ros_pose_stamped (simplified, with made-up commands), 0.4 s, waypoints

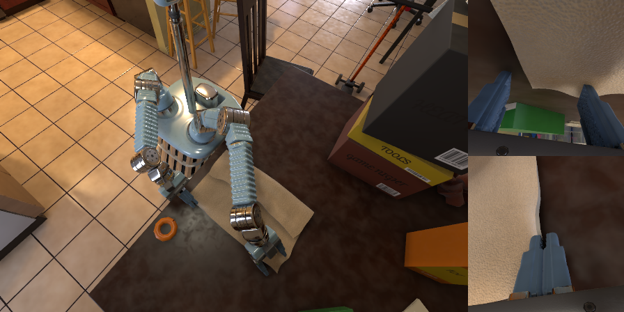R 417 446 21, -3 78 -63, 100 -2 -7, 4. L 401 781 23, 11 66 -75, -98 21 4, 73. Camera 514 657 795, -39 -24 -89, -60 80 5
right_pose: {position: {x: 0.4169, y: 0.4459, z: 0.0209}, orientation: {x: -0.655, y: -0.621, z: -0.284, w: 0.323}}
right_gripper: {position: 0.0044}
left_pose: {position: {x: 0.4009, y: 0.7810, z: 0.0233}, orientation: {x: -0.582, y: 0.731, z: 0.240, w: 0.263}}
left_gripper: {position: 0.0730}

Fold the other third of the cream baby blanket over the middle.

right_pose: {position: {x: 0.4176, y: 0.4460, z: 0.0162}, orientation: {x: -0.658, y: -0.622, z: -0.282, w: 0.318}}
right_gripper: {position: 0.0001}
left_pose: {position: {x: 0.4021, y: 0.7807, z: 0.0161}, orientation: {x: -0.583, y: 0.731, z: 0.240, w: 0.264}}
